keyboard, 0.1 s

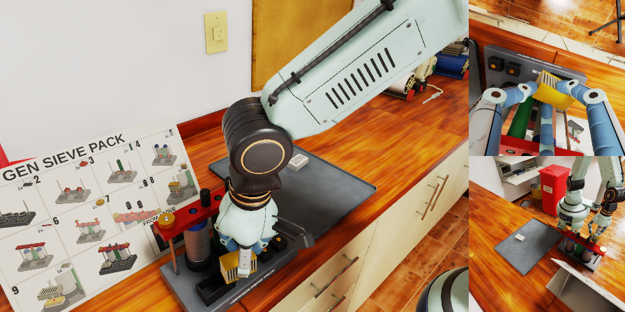R 9 422 333, -5 99 12, -90 1 -43, 32, tips 0 -24 147, 21 12 148, -20 12 148. Base. Camera 570, -1 55 83, 100 2 0

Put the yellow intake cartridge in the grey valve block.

> a12 f7 w1 q4 x15
